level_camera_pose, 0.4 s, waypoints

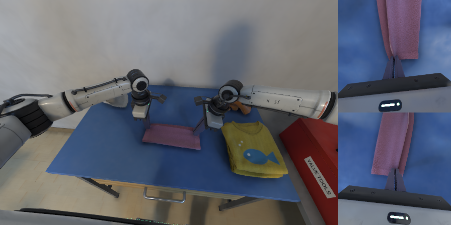R 125 511 329, -28 96 3, 10 0 100, 4. L -105 514 369, 0 100 0, -10 0 -99, 4. Base. Head 6 49. Camera 1316, 0 75 66, 100 0 0
R531628332472596503510500600004 L474628342500600500490500401004 B500500500 E500500

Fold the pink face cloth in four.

R531626331474595520510482598000 L473626341501598518490518402000 E499500
